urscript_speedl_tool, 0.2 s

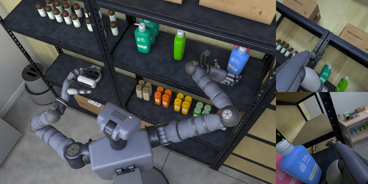R 391 1173 805, 66 48 58, 66 0 -75, 96, tips 15 -33 110, 21 126 111, 4 127 111, -13 127 108, -30 122 87. L -343 1014 666, 90 11 41, 35 37 -86, 96, tips 15 12 123, 21 -106 124, 4 -106 125, -13 -107 122, -28 -104 102. Camera 1288, -7 86 50, 100 8 0

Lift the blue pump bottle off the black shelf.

speedl(in_tool([0.030, 0.000, 0.102, -0.04, 0.01, 0.03]), a=5) # right
rq_move(0) # right
set_thumb([0.000, 0.015, 0.010]) # right
set_index([0.000, -0.013, 0.010]) # right
set_middle([0.000, -0.010, 0.010]) # right
set_ring([0.000, -0.012, 0.010]) # right
set_little([0.003, -0.007, 0.004]) # right
speedl(in_tool([0.000, 0.000, 0.000, 0.00, 0.00, 0.00]), a=5) # left
rq_move(0) # left
set_thumb([0.000, 0.000, 0.000]) # left
set_index([0.000, 0.000, 0.000]) # left
set_middle([0.000, 0.000, 0.000]) # left
set_ring([0.000, 0.000, 0.000]) # left
set_little([0.000, 0.000, 0.000]) # left
